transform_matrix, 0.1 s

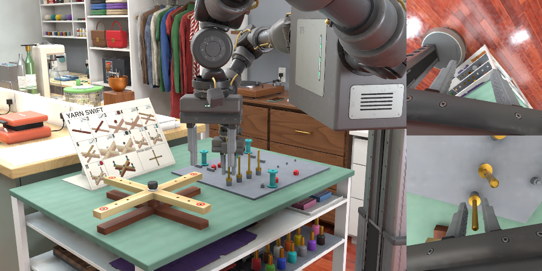R 251 -488 62, 0 0 -100, -93 35 0, 24. L 401 259 335, 0 0 -100, 96 -27 0, 60. Base. Camera 509 1138 600, -10 -97 -24, -99 11 -1
right matrix: -0.355 -0.935 -0.003 0.251 -0.935 0.355 0.004 -0.488 -0.003 0.005 -1.000 0.062; gripper: 0.024
left matrix: 0.268 0.963 -0.002 0.401 0.963 -0.268 -0.002 0.259 -0.002 -0.001 -1.000 0.335; gripper: 0.060
base: 0.000 0.000 0.000

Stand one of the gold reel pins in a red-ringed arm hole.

right matrix: -0.356 -0.935 -0.003 0.251 -0.935 0.356 0.004 -0.487 -0.003 0.004 -1.000 0.062; gripper: 0.001
left matrix: 0.269 0.963 -0.002 0.401 0.963 -0.269 -0.002 0.259 -0.003 -0.001 -1.000 0.335
